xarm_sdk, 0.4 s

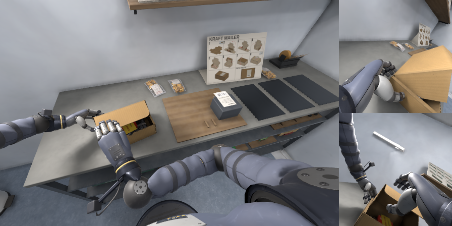R 410 126 1014, 79 28 -54, 51 18 84, 58, tips 15 10 124, 21 83 125, 4 83 125, -13 84 122, -28 85 109. L 575 199 895, -35 -74 -57, -90 43 0, 63, tips 15 -8 125, 21 -86 126, 4 -85 125, -12 -86 122, -28 -88 109. Base. Head -16 50. Camera 125 -22 1421, 62 -17 -77, -27 -96 0
right.set_servo_cartesian([409.8, 125.9, 1013.5, 122.7, 0.2, 109.5])
right.set_gripper_position(512)
right.move_thumb(14.5, 10.2, 124.3)
right.move_index(21.2, 82.9, 125.1)
right.move_middle(3.9, 83.3, 125.2)
right.move_ring(-12.7, 83.5, 121.5)
right.move_little(-27.6, 85.3, 109.4)
left.set_servo_cartesian([574.6, 198.7, 894.7, 179.9, -55.1, -115.3])
left.set_gripper_position(556)
left.move_thumb(15.1, -7.7, 124.5)
left.move_index(21.1, -85.6, 125.8)
left.move_middle(4.0, -85.2, 125.4)
left.move_ring(-12.1, -85.6, 121.8)
left.move_little(-27.7, -88.2, 108.9)
base.move(0.0, 0.0, 0.0)
head.move(-15.6, 50.1)

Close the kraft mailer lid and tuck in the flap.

right.set_servo_cartesian([441.4, 136.6, 1031.9, 140.0, 0.1, 109.6])
right.move_thumb(14.6, 10.3, 124.3)
right.move_index(21.0, 83.3, 125.5)
right.move_middle(3.9, 83.6, 124.7)
right.move_ring(-12.8, 83.5, 121.8)
right.move_little(-27.5, 85.1, 109.3)
left.set_servo_cartesian([572.0, 200.0, 894.5, 180.0, -55.1, -113.6])
left.set_gripper_position(553)
left.move_index(21.1, -85.6, 124.8)
left.move_middle(4.0, -85.4, 125.4)
left.move_ring(-12.1, -85.4, 121.8)
left.move_little(-27.8, -87.6, 108.8)
base.move(-0.1, 0.0, 0.0)
head.move(-15.5, 50.2)
